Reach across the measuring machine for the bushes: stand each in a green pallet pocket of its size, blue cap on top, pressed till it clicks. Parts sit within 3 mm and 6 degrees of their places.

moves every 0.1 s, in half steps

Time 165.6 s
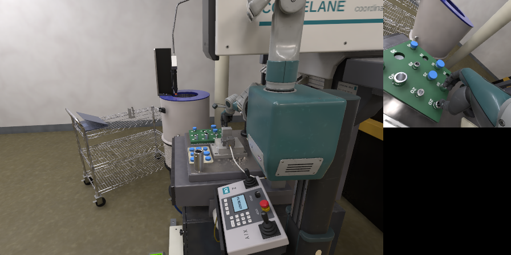C521 R552632583500600502490498599030t515524624i524569625m506569626r490541565l478540558e596598488

R602500451498518499500e556506445
R604500452498518499500e553504442
R606498456498518499500l501499501e531522441
R606500459499518502500e519528444
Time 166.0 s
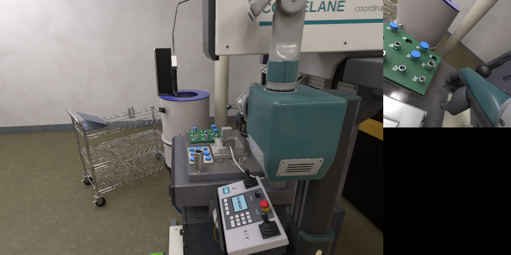C521 R574632574500600501502499600030t515524624i524569625m506569626r490540566l478539559e607601476

R605502463499516502500
R607500467498516499500
R611498472498514499500
R609498474500512500500e514506465
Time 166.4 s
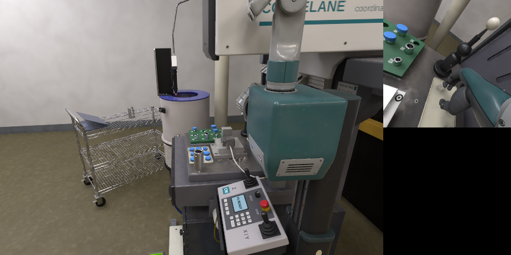C521 R596632567500600500513500599030t515524624i524569625m506569626r490540566l479539560e612602465

R598502478500510500500e504514472
R582506480500508500500e503508480
R560508486498506499500
R539512490
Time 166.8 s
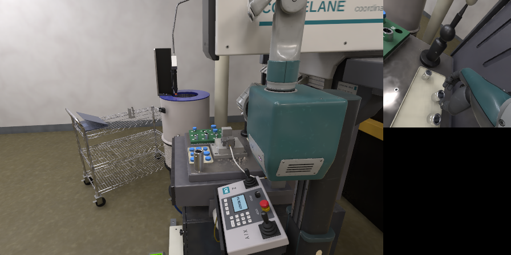C521 R612634564499600500518501598030t515524624i524569625m506569626r490540566l479539560e614604459

R518510496
R504506498501500498500
R500502497
hold
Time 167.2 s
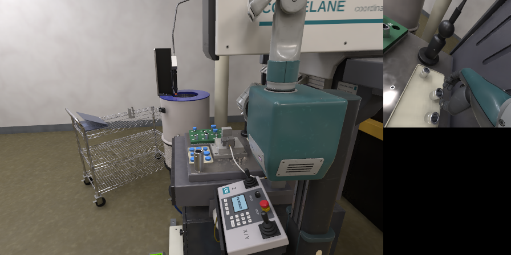C521 R613635564500600500518500598030t515524624i524569625m506569626r490540566l479539560e614604458

hold
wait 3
R496498499
R493500502
R493500502
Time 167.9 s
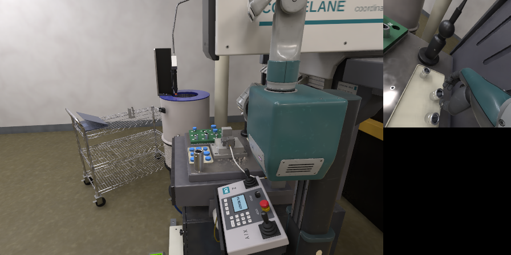C521 R613636564500600500518500598030t515524624i524569625m506569626r490540566l479539560e614604459

hold
hold
hold
R493510499t500496500i500504500m501504499
R490526503
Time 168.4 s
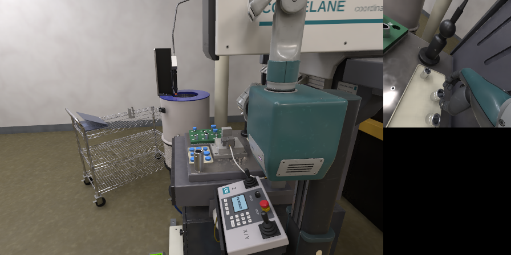C521 R612637564500600500518500598033t515523624i524571625m506571625r490540566l479539560e614604459

R490538503
R494540501m500501500
R498532499
R500520497
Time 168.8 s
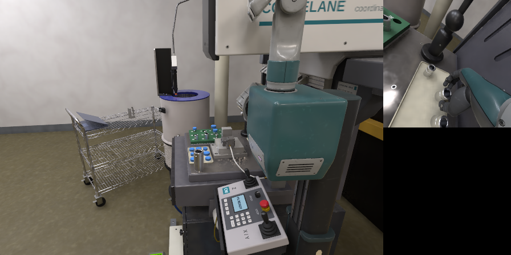C521 R612644565500600500518500598037t515521624i524573625m506573625r490540566l479539560e611607459

R498510496
R497504498
hold
R498498499
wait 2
R500498497t500505500i499495500m500496500
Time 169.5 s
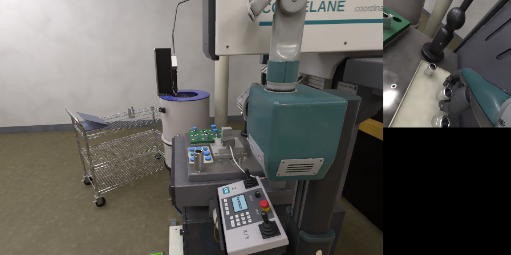C521 R612646565500600500518500598037t515521624i524573625m506573625r490540566l479539560e611607459

R501500496
Ri500495500m500496500
Rt500503500i500496500m500496500
Rt500503500m500496500
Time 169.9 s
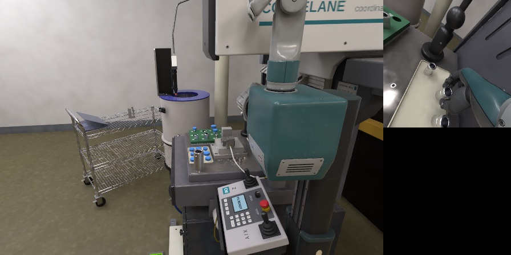C521 R612646565500600500518500598027t515526624i524567626m506568625r490540566l479539560e611607458

Rt500503500i500499500
Rt501505499i499496499m500498499l500500499
R497496498t501513497i499492498m500495498r500500497l500500497
R497484498t502519494i499489497m499491497l501500497
R497468498t502519494r500500497l501501497
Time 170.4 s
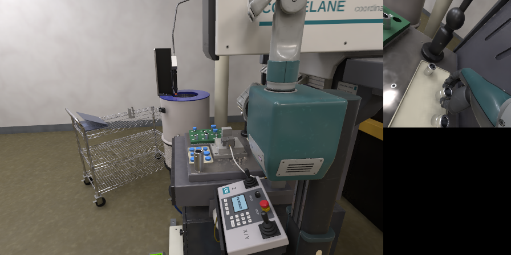C521 R612644565500600500518500598023t515528624i524566625m506566625r490540563l479539557e611607458

R498440499t502519494i498488497m499490497r500500497l501501497
R496420499t502518495m500491497
R482416501t501517495i498489497r500500497l500500498
R462432503500498500500t501515496i499490497m500493497r500501497l500500498
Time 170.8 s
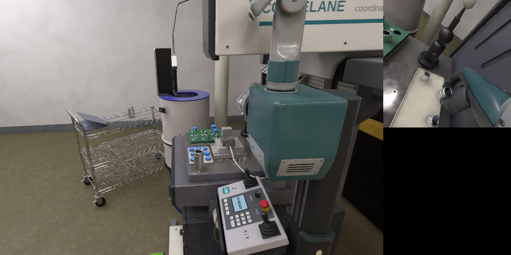C521 R610630565500600500518500598022t515528624i523565626m506566625r490540560l479540554e614602460

R434452509500494500500t501513497i499492498m500494498
R409470515500490500500t501511497i499493498m500495498r500501497l500501498
R391484519500488500500t501511497m500496498r500501498
R388492519500488500500t501510498i499494499m500496499
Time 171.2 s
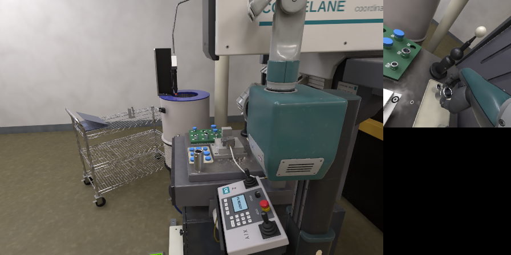C521 R592625569500600500511500599023t515527624i524565626m506566625r490541557l478541552e612601467

R390496518500486500500t501509498r500501499l500501499
R391498519500484500500t501510498r500501499
R390498520500482500500t501509498i499494498
R390498523500482500500t501508498i499495498m500497498r499501499
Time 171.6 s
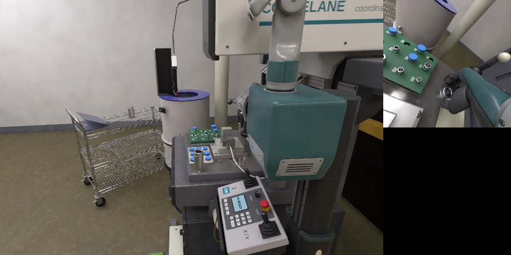C521 R570625574500600500500500600024t515527624i524565626m506566625r490542556l478542551e605602476

R390498523500482500500t501507499m500497499
R390498523500482500500i500496499m500498499r500501500
R390498523500482500500t501510498i500494499m500496499
R392498525502482501500t501511497
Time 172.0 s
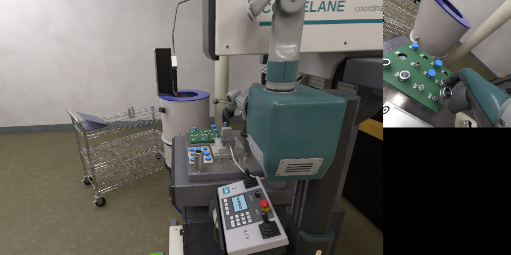C521 R548625579500600500488500599024t515527625i524565626m506566625r490543556l478542551e596601486

R391498526502484501500i499493498m500495498
R391498526502484501500t501509498i499494499m500496499
R391496526500484500500t501508499
R393498526500484500500l501500501
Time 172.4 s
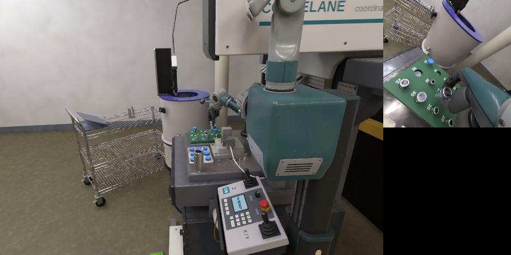C521 R529625584500600500478500598024t515527624i524565626m506566625r490543556l478542551e584598496

R393498526500486500500t501507499i499495499r500500501e433466549
R395502524502488501500t501506498i499496498m500498499r500499502l501499502e431464545
R406510523502490501500t500505499i499497499r500499502
R422522518502492501500t500504499m500499500r500499503l500499503
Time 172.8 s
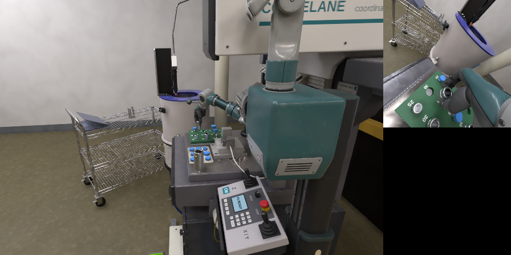C521 R506627591500600500468500595024t515526625i524565626m506566625r490542558l479541553e570592505

R454538510t500505499r500499503
R482548501502498501500t501506499m500498499
R500546497
R502534497t501505499
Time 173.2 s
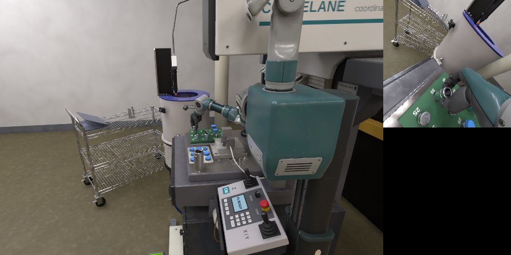C521 R502636592500600500467500594024t515526625i524565626m506566625r490541561l478540555e565592506

R502516497
R501508496l501499501
R501500496
Rt501506499
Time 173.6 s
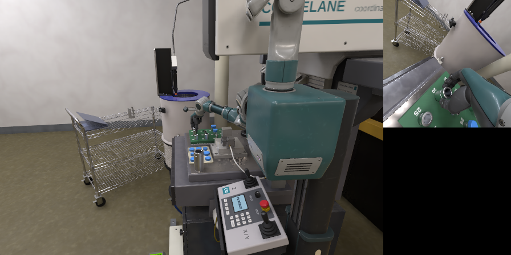C521 R502638592500600500467500594025t515526625i524565626m506566625r490541561l479540556e565593505

Rl500500499
hold
Rt500506499
hold
hold
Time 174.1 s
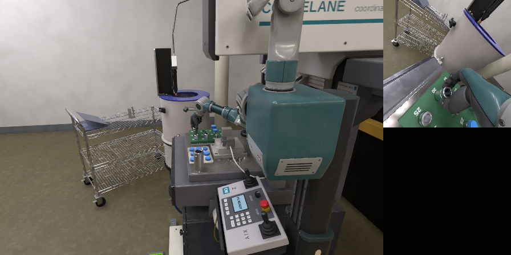C521 R502638592500600500467500594024t515526625i524565626m506566625r490541561l479540555e565593505

hold
Rt501505499
R504496495m500498500l500500501
hold
hold
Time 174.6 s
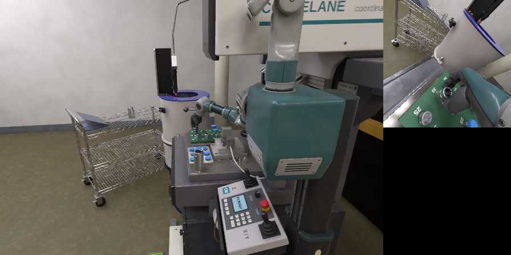C521 R502637592500600500467500594025t515526625i524565626m506566626r490541561l478540555e566594505

hold
R503498500t500504499i500497499m500499499r500500501
R504500501t500503499l501500501
R504498501r500500502
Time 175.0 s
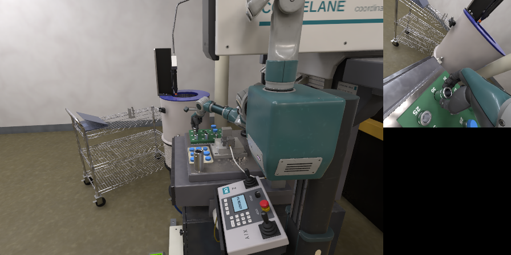C521 R502638592500600500467500594025t515525625i524565626m506566625r490541562l479540556e566593505

Rt501506499m500498499
Rt501510498i499495499m500496499r500500499
Rt501513497i499494498r500500497l500500498
hold
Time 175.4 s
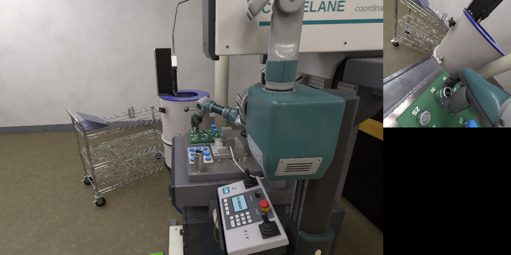C521 R503638592500600500467500594023t515527624i524565626m506566625r490541561l479540555e566593505

Rt501510498r500500497l500501498
Ri499494499r499500497l501501498
Rt501509498l500501498
Ri499495499r500501498l500501498
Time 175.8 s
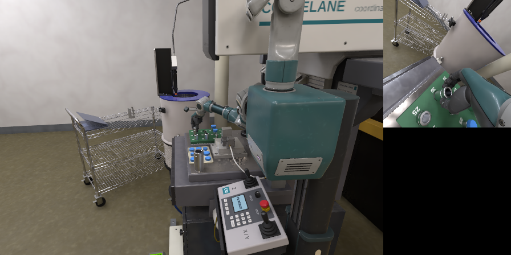C521 R503638592500600500467500594024t514527624i524565626m506566625r490541558l478541553e566593505

R500498497501500498500t501507499
R495500496505500494500t501506499i499496499m500497499r500501500
R495502496506500492500t501505499r500500501l500499501
R497504498t501505499i499497499m500498499r500500502l501499502
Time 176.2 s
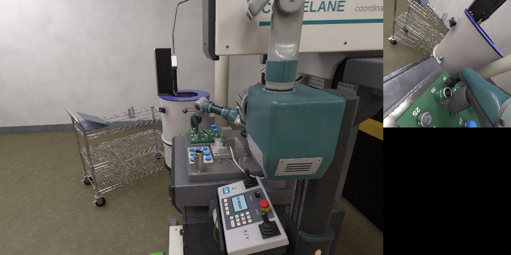C521 R502638592504600503467499594024t515526625i524565626m506566625r490542558l478541553e565593506

R500510497t501504499m500499499r500499503l501499503
R502514497r500499503
R502518497m500499500r500499503l500500502
R502518497t501509498i500496499m500497499r500500501
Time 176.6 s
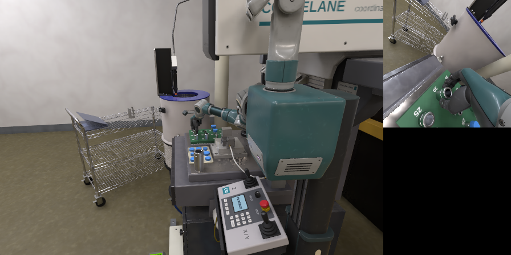C521 R502641592504600503467498594025t515526625i524565626m506566625r490541561l479540555e564594505

R501514496t501511498i499495499m500496499r500501498l500500499
Rr500500497l500500498
Rr500500497
R501498498t501509498r499501497l500501498
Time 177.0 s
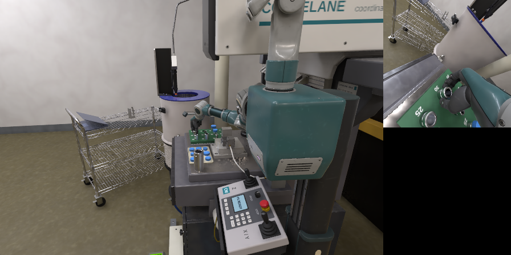C521 R502643592504600503467498594024t515527625i524565626m506566625r490541559l478540554e564595505

Rt501507498m500497499r499501498
Rt501505499i500497499m500498499r500501500
Rt500502500i500499500m500499500r501499501l500499501
Rt500501500i500501500m500501500
Rt500499500i500502500m500502500
Rt500499500i500502500m500503500
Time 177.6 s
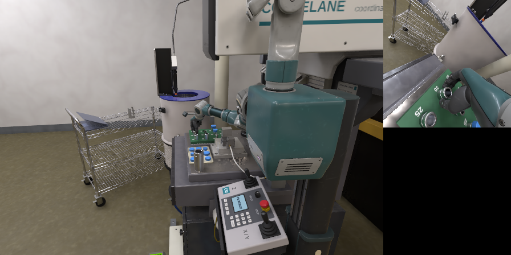C521 R502643592504600503467498594026t515525625i524566626m506567625r491541559l478540554e564595505

Rt500498500i500503500m500503500
Rt500497500i500504500m500503500
R501500496
Rt500499500r500500502l500500502
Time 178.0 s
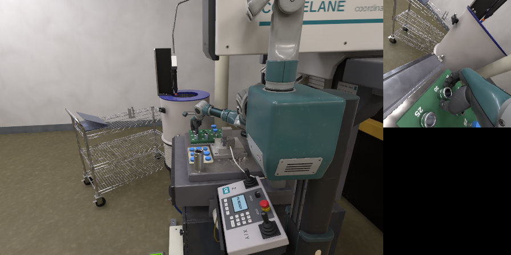C521 R502643592504600503467498594032t515523625i524570626m506570625r491541559l478540554e564595505

Rr499499504l501499504
R501496498t500501500
R501482498r500500504l501499503
R502466497r500501503
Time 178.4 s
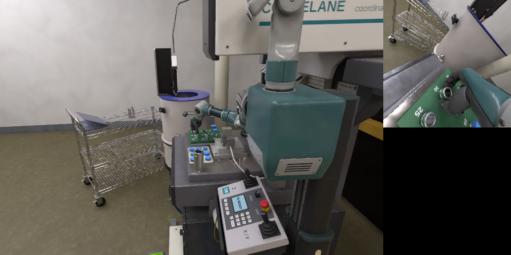C521 R502643592504600503467499594033t515523625i524571626m506571625r490540563l479539558e564594505

R513452493r500500502l500500502
R533452487r500500502e529488502
R564460479498504499500i500499499
R593474472498506499500
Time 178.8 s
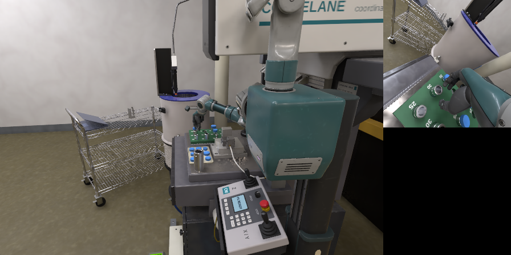C521 R508634591504600503468498595033t515523625i524571626m506571625r490540566l479539560e571593504

R610486467500508500500
R614494468499510502500
R614498468499512502500
R613500466499512502500e568514452
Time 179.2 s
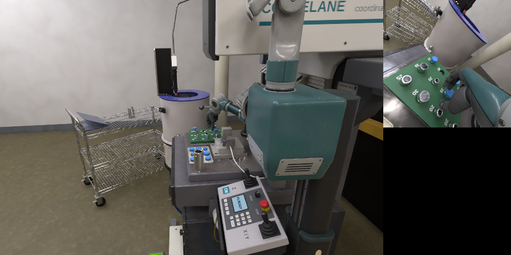C521 R531632584503600502474499597032t515523625i524570625m506571625r490540566l479539560e586599495

R613500466500512500500
R612498468499514502500
R612500468499514502500
R611500465499514502500
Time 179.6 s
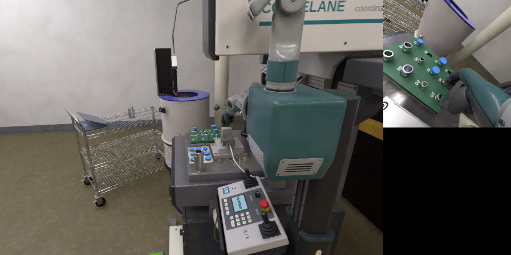C521 R554632578502600502483498599032t515523625i524570625m506571625r490540566l479539560e599601483

R609500461497514500500
R607498457497514500500
R605498453500514500500
R604498452500514500500e534510437
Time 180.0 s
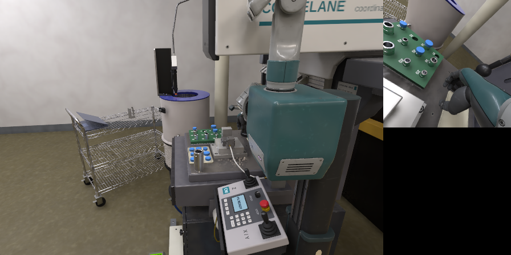C521 R573632571502600501492500600032t515523625i524570625m506571625r490540566l479539560e609602470

R604498449499512502500e521518438
R600498447499512502500e515518438
R600500444499510502500e505524438
R597502444500510500500e506518444
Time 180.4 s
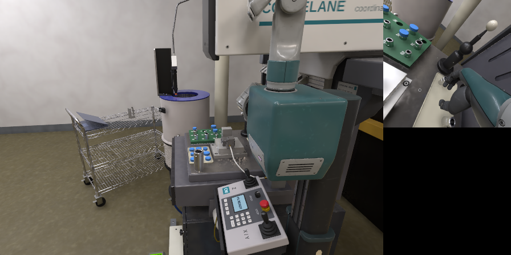C521 R597632559500600501502499600032t515523625i524570625m506571625r490540566l479539560e613606456

R585508450e509508449
R569510460500506500500e514500460
R547516473
R524520483
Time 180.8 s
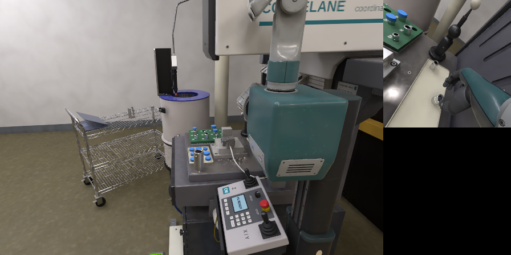C521 R612634551500600500506500600032t515523625i524570625m506571625r490540566l479539560e615608447

R509514492
R501508496
hold
hold
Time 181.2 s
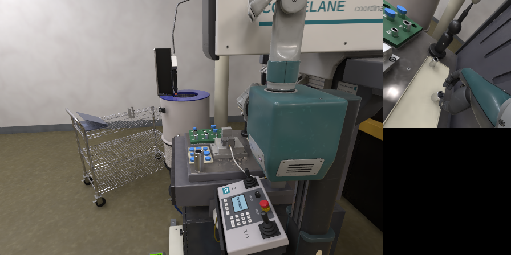C521 R614637550500600500506500600032t515523625i524570625m506571625r490540566l479539560e615608445

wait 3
R496498499
hold
R496498499
hold
hold
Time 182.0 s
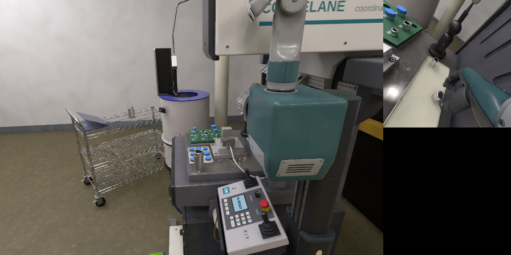C521 R613637550500600500506500600032t515523625i524570625m506571625r490540566l479539560e615608446

R497512498
R497526498
R497538498
R497538498
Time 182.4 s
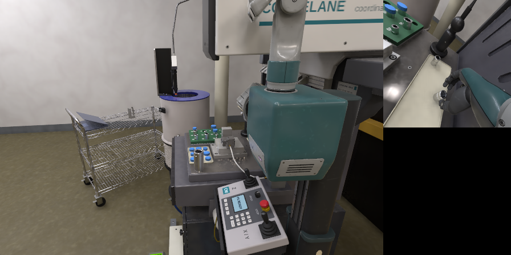C521 R613640550500600500506500600032t515523625i524570625m506571625r490540566l479539560e613610445

R497530498
R498520496
R498508499
hold
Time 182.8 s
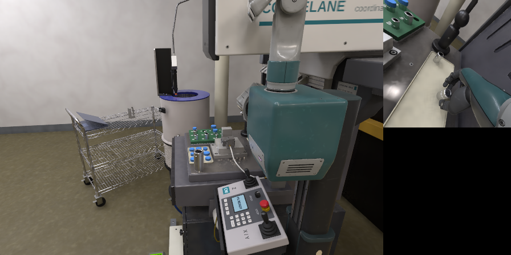C521 R613646550500600500506500600032t515523625i524570625m506571625r490540566l479539560e612611444

R498500499
hold
hold
hold
R501498496t500504499i500499500m500497500
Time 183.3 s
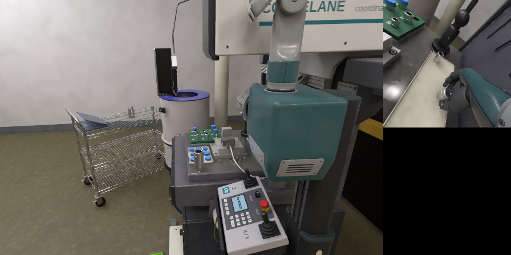C521 R613646550500600500506500600032t515523625i524570625m506571625r490540566l479539560e612611444

R502500494t500507499i500496500m500495500
Rt500506500m500495500
Rt500504500i500496500m500495500
Rt500503500i500496500m500496500
